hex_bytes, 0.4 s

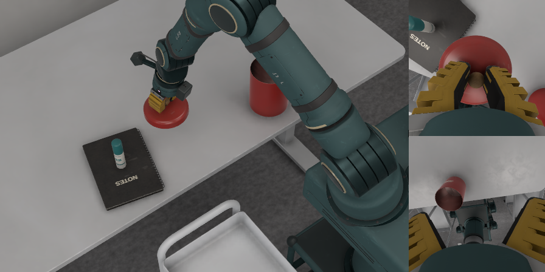R 178 1065 1342, 0 100 0, 81 0 58, 87. L -135 1241 1058, -21 97 15, 59 0 81, 19. Camera 2147, -2 80 61, 100 3 0

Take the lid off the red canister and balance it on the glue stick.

80080080080080080000A9AF41E91E8657EB650D91
